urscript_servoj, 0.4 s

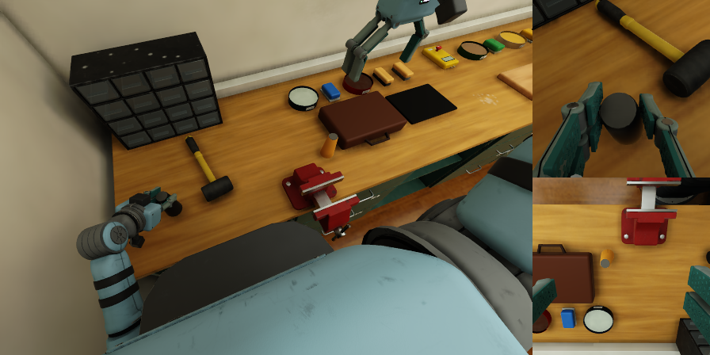R joints -19 147 91 146 -70 1, 378 -386 430, 0 0 -100, 0 100 0, 120. L joints -1 3 117 20 -74 -30, 438 156 122, 65 -29 -70, -50 -86 -11, 37. Torso joints 477. Camera 82 -25 691, 47 -19 -87, -37 -93 0
servoj([-0.3268, 2.5594, 1.5918, 2.5555, -1.2270, 0.0122]) # right
rq_move(0) # right
servoj([-0.0178, 0.0517, 2.0494, 0.3451, -1.2921, -0.5153]) # left
rq_move(176) # left
set_torso([0.477])

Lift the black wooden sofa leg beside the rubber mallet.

servoj([0.0060, 0.0573, 2.0511, 0.3628, -1.3189, -0.5217]) # left
rq_move(195) # left
